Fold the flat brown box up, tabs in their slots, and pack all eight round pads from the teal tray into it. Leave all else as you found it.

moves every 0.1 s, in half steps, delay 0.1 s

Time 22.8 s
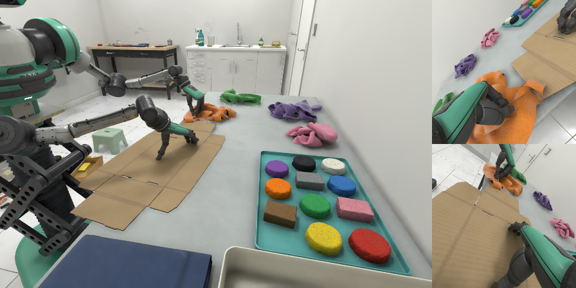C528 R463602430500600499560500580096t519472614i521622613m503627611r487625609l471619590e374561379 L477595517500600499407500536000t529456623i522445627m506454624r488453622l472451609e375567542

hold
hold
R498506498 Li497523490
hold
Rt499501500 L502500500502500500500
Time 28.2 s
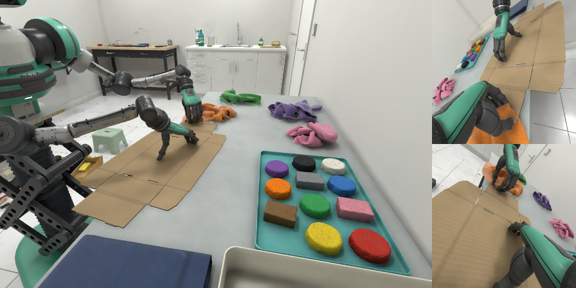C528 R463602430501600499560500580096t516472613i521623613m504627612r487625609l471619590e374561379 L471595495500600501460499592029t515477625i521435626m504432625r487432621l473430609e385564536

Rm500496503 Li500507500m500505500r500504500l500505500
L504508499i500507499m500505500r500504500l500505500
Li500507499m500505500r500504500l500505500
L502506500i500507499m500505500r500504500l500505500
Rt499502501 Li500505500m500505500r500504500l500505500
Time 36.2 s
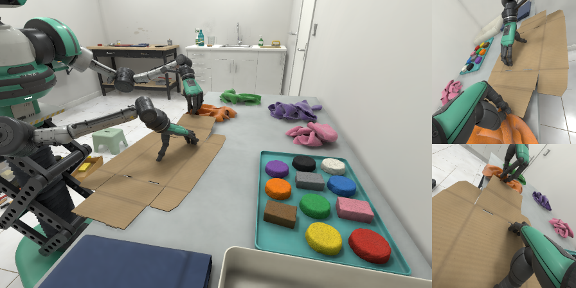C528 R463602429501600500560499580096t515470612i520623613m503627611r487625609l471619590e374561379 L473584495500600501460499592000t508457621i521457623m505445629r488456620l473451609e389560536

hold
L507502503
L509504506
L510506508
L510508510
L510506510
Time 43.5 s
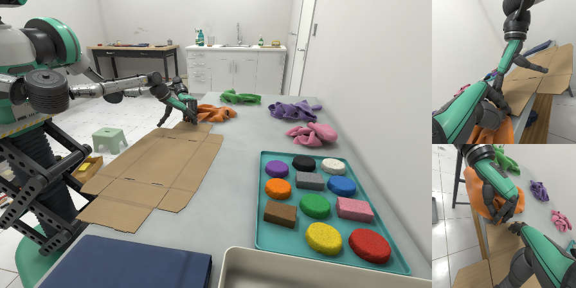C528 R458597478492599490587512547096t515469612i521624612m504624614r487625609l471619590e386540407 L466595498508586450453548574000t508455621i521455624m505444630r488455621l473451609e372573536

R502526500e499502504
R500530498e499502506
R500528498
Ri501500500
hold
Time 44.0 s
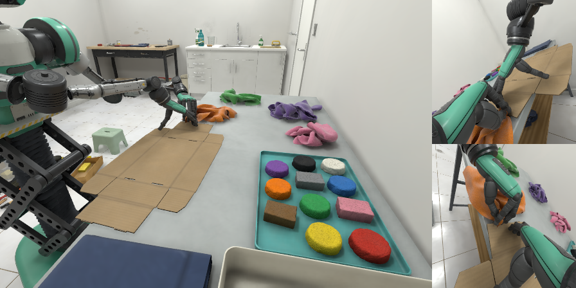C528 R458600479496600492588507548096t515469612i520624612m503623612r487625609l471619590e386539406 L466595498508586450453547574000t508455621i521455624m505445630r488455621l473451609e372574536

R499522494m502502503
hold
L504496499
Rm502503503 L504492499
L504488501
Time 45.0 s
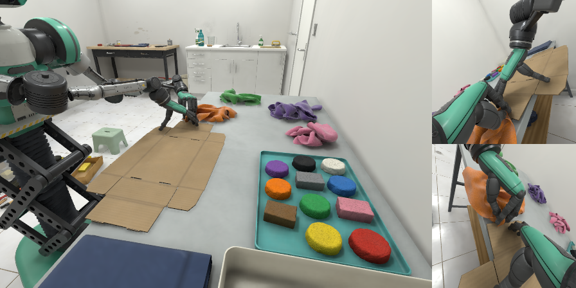C528 R459600479498600493588505548096t515469612i522625612m505632611r487625609l471619590e386540405 L466593498507586450453547574000t508455620i521456624m504445630r488456620l473451609e372573536

Rm501493505 L502476500
Ri499498501m501491505 L502474502
Rm501490505 L500472502
Rm501488506 L500470502
Rm502487506
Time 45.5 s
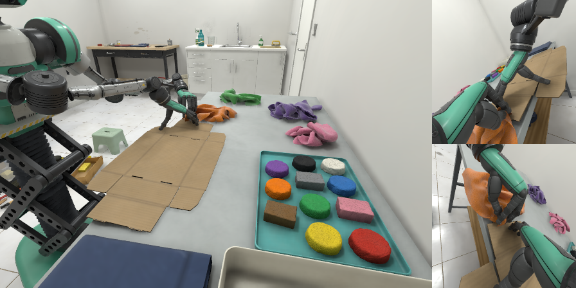C528 R459600479498600494587505548096t515469612i521625611m504631611r487625609l471619590e386540405 L466591498507587450452547575000t508455621i521456623m504445630r488456620l473451609e372573537

R494526491i500497502m502486506
Rm501486506
Rt501502501m501485506
Ri500497503m501484507
Rm501483507 L502482502
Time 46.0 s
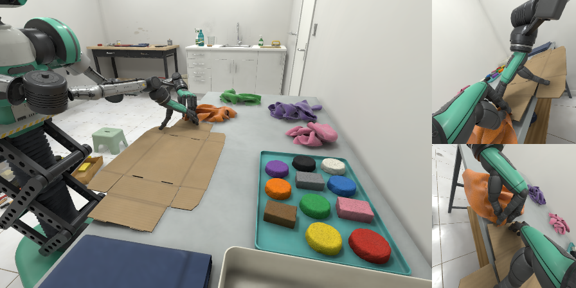C528 R459599480498600494587504548096t515468611i521625611m504629611r487625609l471619590e386540405 L466591498507586450452547575000t508455621i521456623m504445630r488456620l473451609e372573537

R492524489m501483507 L502492502
Rt501502501m501482507 L500500502
R494520489i500496502 L498506502
R494516491t500500501m500481507 L498512502
R494508491t499499500 L498514502
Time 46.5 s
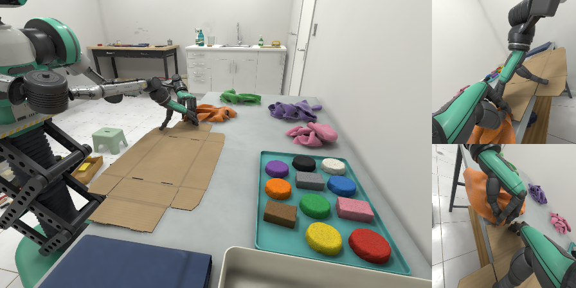C528 R459600479497600493587506548096t516471612i521623613m505627612r487625609l471619590e386540405 L465593498507586450453548574000t508455620i521456623m505445630r488456620l473451609e371573536

R494500491m499483507 L498512502
R494492491i500501500 L498510500
R498484488i500503498m499490504 Lt510482491i498511494m500516491r500499500l499498500
R504478481499500504500m499495501e509480482 Lt508499499i500493502m499499498r498486503l497490502
R510474468502496502500m500506498e511478461 Lt508523504i501472503m500482497r498469503l497475502
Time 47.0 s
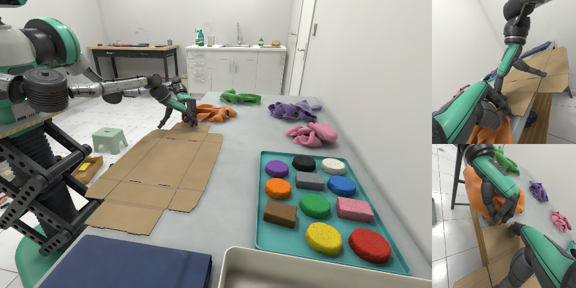C528 R459597477493599491587510548096t515470612i521623613m504610619r487625609l471619590e386538405 L465595498508586449453548574000t507455620i521456623m502445629r488456620l472450609e371574536

R513476451506494499500m500513496e509488441 Lt508535505i501462503m502474497r499466502l500468500
R516480438509494496500m500513496e505498430 Lt508537503i499465500m502476497r501478499
R519482431509494496500m500508497 L500498498t503525500i499482499m501487498l502487498
R517486442507494497500m500503498 L498502500t502521499i499495499r501494499l501495499
R510494468 L498504502t500518499
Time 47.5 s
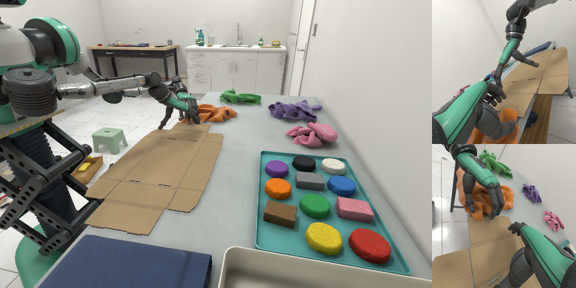C528 R463592463497600497585505552096t515470612i521624612m504624614r487625609l471619590e388536390 L465594498508586449453548574054t517485624i521416625m504417625r488420622l472416610e371574536

L499500504t499516499
L500492508
L502480510500498500500t497511500
L506468511502496502500t497504500
R500498500502500500500 L509464513507492503500t498492501
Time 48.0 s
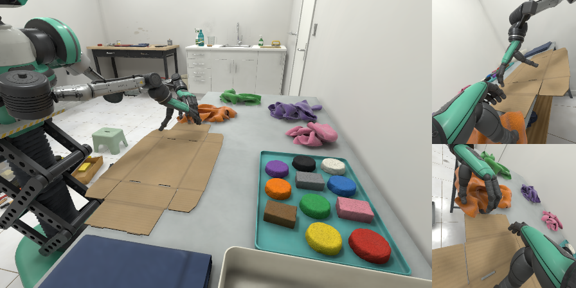C528 R464591461497600498584504553096t515470612i521624612m504624614r487625609l471619590e388536386 L466591499508586450452547574070t516502623i521417625m504417625r488417622l472415610e371573537

L512472512511486506500t500489501
L516482507516478509500t500490501
L519486504520474510500
L519488504522474510500
L521488504522474510500
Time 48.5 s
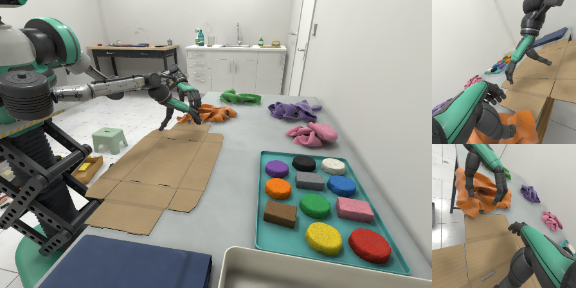C528 R464591461497600498584503553096t515470612i521624612m504624614r487625609l471619590e388536386 L470585502509593464437533570058t515490625i521417625m504417625r488417622l472415610e372570541

L521490504522472510500
L521490504522472510500
L521490504523472512500
L521488504523472512500
L523488504522474510500
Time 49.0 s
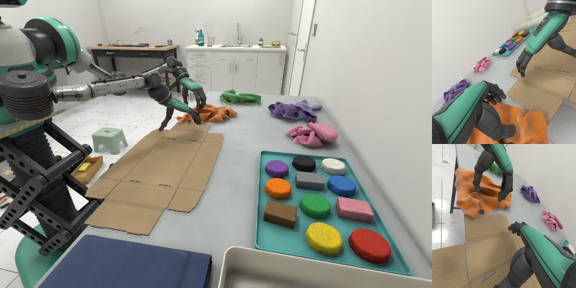C528 R464591461497600498584503553096t515470612i521624612m504624614r487625609l471619590e388536386 L475583504505599485419513557058t515490625i521417625m504417625r488417622l472415610e376566543

L521490504522474510500
L519492504520476508500
L511494502
hold
L498500500500500500500
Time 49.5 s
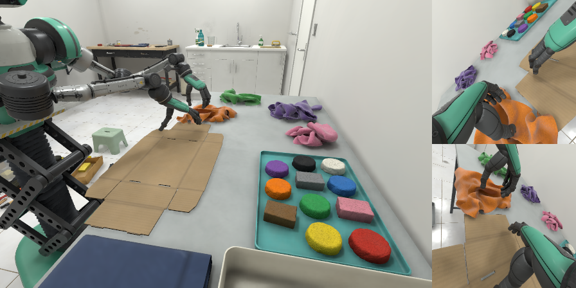C528 R464591461497600498584503553096t515470612i521624612m504624614r487625609l471619590e388536386 L479581505500600500409500542058t515490625i521417625m504417625r488417622l472415610e383561541

L498500500
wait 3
L498498500
L496496503
hold
L498498500
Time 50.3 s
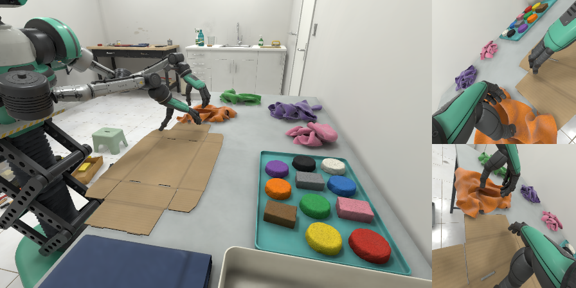C528 R464591461497600498584503553096t515470612i521624612m504624614r487625609l471619590e388536386 L479581506500600500409500542058t515490625i521417625m504417625r488417622l472415610e383561541

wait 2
R497518494496500501500 L501520496t500502500i500498500m500498500r500498500l500498500
R494536489494498501500 L504538489
R492542489 L504548487500498500500
R497536493 L504546489
R497532496498500498500 L502542491
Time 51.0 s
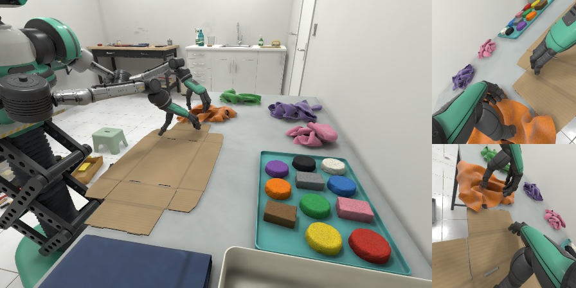C528 R463597460497600496584505554096t515470612i521624612m504624614r487625609l471619590e387538386 L479587504500600500409500542061t515491625i521415625m504415625r488415622l472412609e382563540

R498528500 L503536493
R498528500500500500500 L502532498
R500536498 L502528500
R500534498 L502520502
Rm501500503
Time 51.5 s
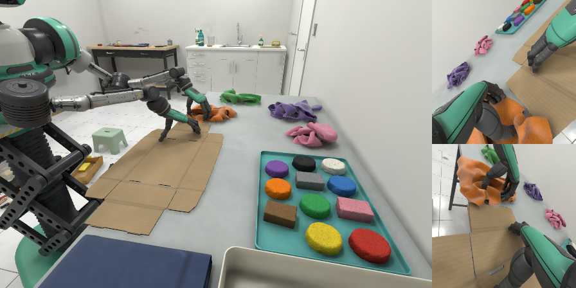C528 R463601459500600497584502554096t515470612i521624612m503625611r487625609l471619590e386542386 L480595503500600500409500541061t515491625i521415625m504415625r488415622l472412610e381566538

R500530498
Rm502500504
Ri501500500
Rt501501500
Rm502501504 L507504503
Rt501501501m502501504 L511506502
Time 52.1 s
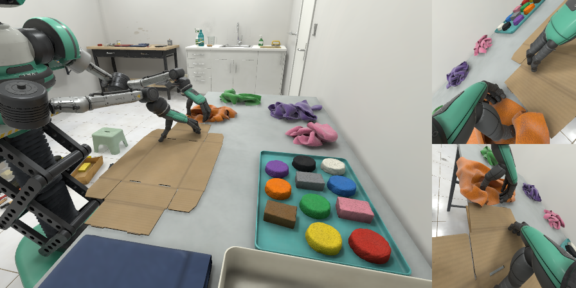C528 R463602460502600498584499554096t515469611i521624612m503624612r487625609l471619590e386542385 L479597503500600500409500541061t515491625i521415625m504415625r488415622l472412610e380566538

L511506502
Rm502499504
Rt501502501i499500500m501496504
Rm501493505
Rt501503502m501491506 Li500501500
Rm501489506 L504506501t500495500i500505500m500505500r500505500l500504500
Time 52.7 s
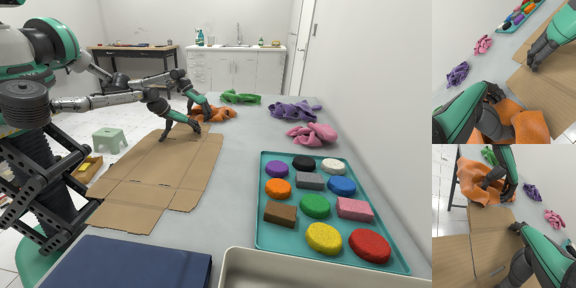C528 R463602460502600498584500554096t515468611i521624612m504631611r487625609l471619590e386542386 L480597503500600500409500541061t515491625i521415625m504415625r488415622l472412610e381566538

Rm501488506 L504508501
Rt501504502m501487506 L504510501i500505500r500505500l500504500
Rm501485507 L504510501t500496500i500505500m500504501r500505500l500503500
Ri500500501m501484507 L502512502t500496500i500505500m500504501r500505500l500503500
Rm501483507 Lt500496500i500505500m500504501r500505500l500503500
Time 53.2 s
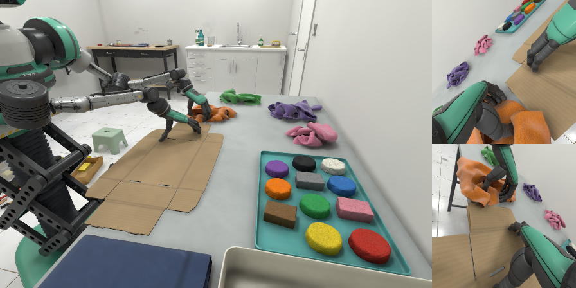C528 R463602460502600498584500554096t515468611i521624612m504631611r487625609l471619590e386542386 L480597503501600500409501541050t515487625i521422625m504421625r488421622l473418610e381566538

Rt501503502m501481507 L502512502t500496500i501505500m500505500r499505500l500503500
Rt501502502i500499500m501480507 Lt500495500i501505500m500505500r499505500l500503500
Rm501479507 Li500505500m500505500r500506500l500503500
Rt501502501i501499500m501479507 Lt500495499i500504500m500504500r500506500l500503500
Rt501502501 Lt500495500i500504500m500504501r500506500l500503500
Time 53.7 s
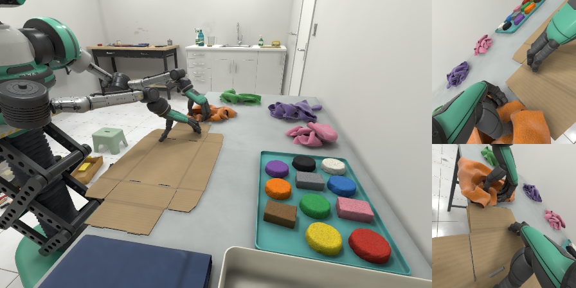C528 R463602460502600498584500554096t515467610i521623612m504628612r487625609l471619590e386542386 L480597503500600500409500541039t515483625i521430625m504428625r487429622l473423610e381566538

Rm501480507 Lt500495500i500504500m500504501r500506500l500503500
Rt500502502m501480507 L502510502t500495500i500504500m500504500r500506500l500503500
Ri500501500m501481508 Lt500495500i500504500m500504500r500506500l500504500
Rt500501501m501481508 Lt500494500i500504500m500504500r500506499l500504500
Li500504500m500504501r500506499l500504500
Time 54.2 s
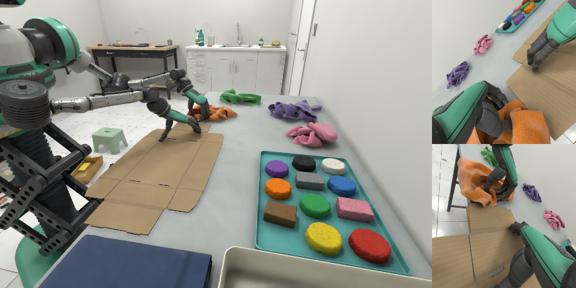C528 R463602460502600498584499554096t515468611i521624612m504625612r487625609l471619590e386542386 L480597503500600500409500541027t515477624i521436625m504435625r487438622l473428610e381566538

Rm501481508 Lt500494500i500505500m500504501r500506500l500505500
L504512501t500494500i500505500m500504500r500505500l500505500
Rm501481508 Lt500494500i500505500m500505500r500505500l500506500
Rt500502501 Lt500494500i500505500m500504500r500506500l500506500
Rm501481509 Lt500493499i500505500m500504500r500506500l500506500
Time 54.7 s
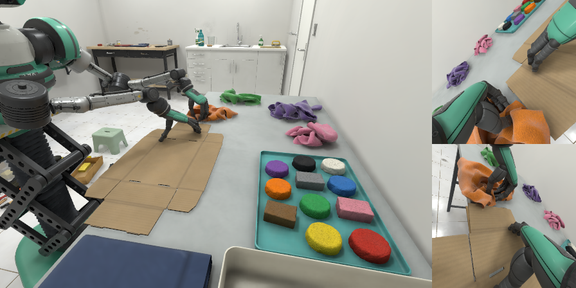C528 R463602460502600498584499554096t515467610i521624612m504625612r487625609l471619590e386542386 L480597503500600500409500541015t515472625i521442625m504441625r487445622l472435610e381566538

Lt500493499i500505500m500504500r500506500l500506500
Rt500501501 L502512500t500493500i500506500m500504501l500506500
Rm502481508 Li500506499m500504500l500506500
Rt499501501 Lt500494500i500506499m500505500l500506499
L504512501t501492499m500505500l500506499
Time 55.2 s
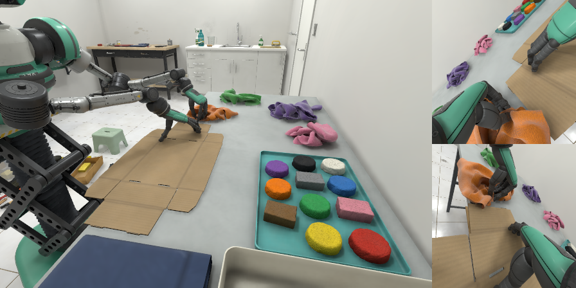C528 R463602460503600499584498554096t515467610i521624612m503624614r487625609l471619590e386542385 L480597503500600500409500541002t514465625i521449626m504448625r487452622l472445610e381566538

Lt501497499m500505500
Rm502481507 Lt501486496i499506498m500503498
Lt503473490i498513494m500506496
Lt505462483i497518491m501509495
Lt505462482i497520491m501510495
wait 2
